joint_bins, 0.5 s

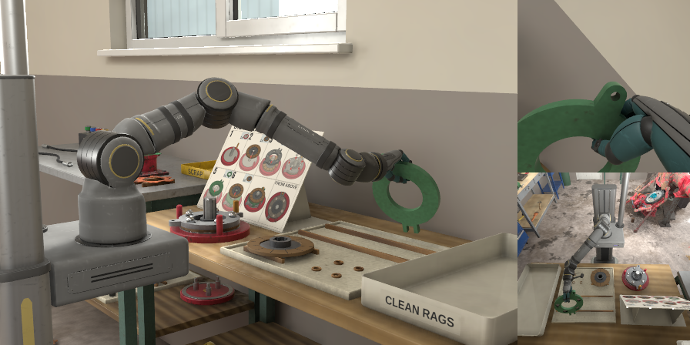R joints -3 63 -45 76 -26 -52 56, 715 -202 185, 74 -1 -68, 68 -1 74, 0, tips 11 34 102, 19 41 103, 4 40 102. Torso joints 570. Base. Camera -529 -1175 460, 63 76 -17, 77 -63 0

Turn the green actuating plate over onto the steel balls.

118 109 108 143 51 91 167 0 128 128 128 128 129 128 128 128 128 128 128 128 128
